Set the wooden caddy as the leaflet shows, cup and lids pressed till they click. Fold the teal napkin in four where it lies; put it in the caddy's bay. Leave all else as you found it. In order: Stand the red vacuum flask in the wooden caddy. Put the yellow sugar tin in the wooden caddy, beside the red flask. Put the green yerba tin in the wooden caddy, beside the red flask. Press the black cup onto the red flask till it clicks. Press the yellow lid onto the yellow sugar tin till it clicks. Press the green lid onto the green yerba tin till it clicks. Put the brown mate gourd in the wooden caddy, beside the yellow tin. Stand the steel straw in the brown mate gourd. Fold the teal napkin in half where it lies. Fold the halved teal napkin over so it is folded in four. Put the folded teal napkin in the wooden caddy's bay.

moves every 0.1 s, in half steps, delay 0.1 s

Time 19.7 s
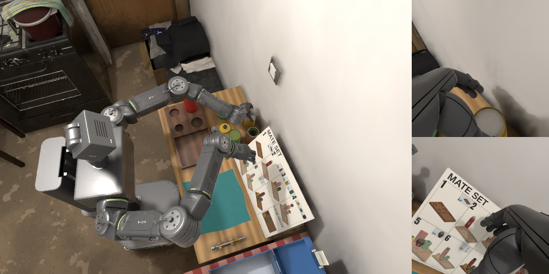C563 R527745350500600500599500515081t513490603i518589604m503590605r489590602l476588586e477694275 L549795430547588501503500400069t513502604i520420605m506420605r491467556l482467550e459740430

hold
hold
L498510500
L498530502500498500500
L500548502
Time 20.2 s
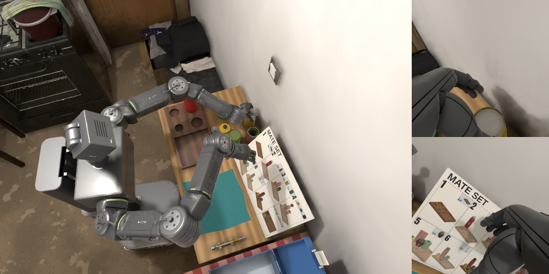C563 R527745350500600500599500515081t513490603i518589604m503590605r489590602l476588586e477694275 L549796430547588501504500400069t513502604i520420605m506420605r491467556l482467550e459740430

L500556504t500498500m500501500
L498554502t500492500i500505500m500505500
L498548500m500505500
L496536498t499493500i500505500m500505500
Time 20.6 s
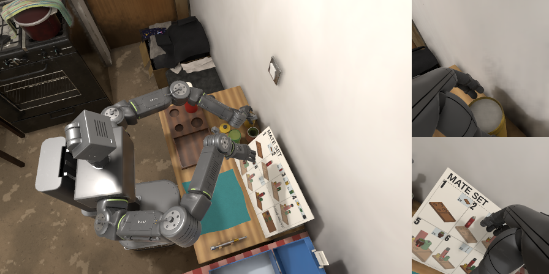C563 R527745350500600500599500515081t513490603i518589604m503590605r489590602l476588586e477694275 L549805431547588502504500400062t513497604i520423605m506423605r491467556l482467550e460745427

Lt499494500i500505500m500505500
L496508500t500494500i500505500m500505500
Lt500499500i500505500m500505500
Li500505500m499500500
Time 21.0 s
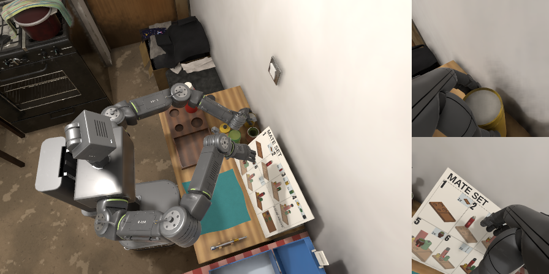C563 R527745350500600500599500515081t513490603i518589604m503590605r489590602l476588586e477694275 L549808431547588502504500400050t513491604i520429605m506428605r491467556l482467550e460747426

Lt500498500i499500500m499500500
Lt501485499i499505500m500506499r500500499
L498498498t502473496i499510499m500512498r500500497l501500498
Lt502468493i499515498m500515497
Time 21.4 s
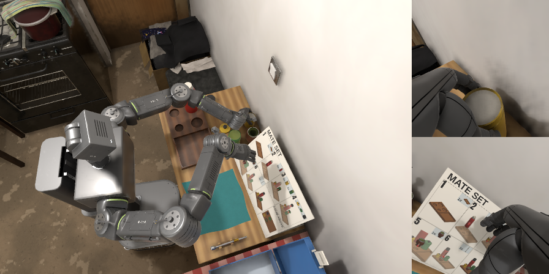C563 R527745350500600500599500515081t513490603i518589604m503590605r489590602l476588586e477694275 L549808431547588502504500400048t513490604i520430605m505429605r491467555l482467550e460747426

Lt502470493r500500497l501500498
L494486506500502500500t502470492i499517498m500517497l501500498
L485468513500504500500r500500498
L467448536500510500500r500500498l500500498e468464558
